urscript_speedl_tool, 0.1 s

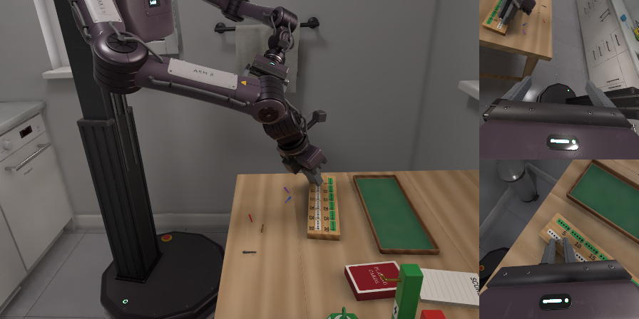R 161 455 807, 42 86 29, 57 0 -82, 14. L 39 316 1093, -40 62 -67, -90 -40 17, 110. Camera 489, -3 44 90, 100 6 0

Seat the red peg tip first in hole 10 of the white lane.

speedl(in_tool([0.008, -0.002, -0.040, -0.08, -0.02, -0.05]), a=5) # right
rq_move(221) # right
speedl(in_tool([0.000, 0.000, 0.000, 0.00, 0.00, 0.00]), a=5) # left
rq_move(0) # left
